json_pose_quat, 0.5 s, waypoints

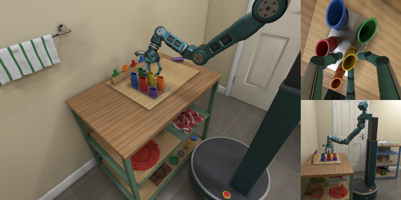R 575 154 95, 4 9 -100, 0 -100 -9, 46, tips 0 -32 152, 26 15 152, -27 15 152. Base. Camera -109 806 679, 56 -52 -65, -71 -70 -6
{"arm": {"position": [0.575, 0.154, 0.095], "rotation": [0.044, -0.999, 0.001, -0.022], "gripper": 0.046, "thumb": [0.000, -0.032, 0.152], "index": [0.026, 0.015, 0.152], "middle": [-0.027, 0.015, 0.152]}, "base": [0.000, 0.000, 0.000]}

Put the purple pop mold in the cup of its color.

{"arm": {"position": [0.575, 0.151, 0.109], "rotation": [0.048, -0.999, 0.009, -0.025], "gripper": 0.050, "thumb": [0.000, -0.034, 0.152], "index": [0.030, 0.017, 0.153], "middle": [-0.029, 0.017, 0.152]}}
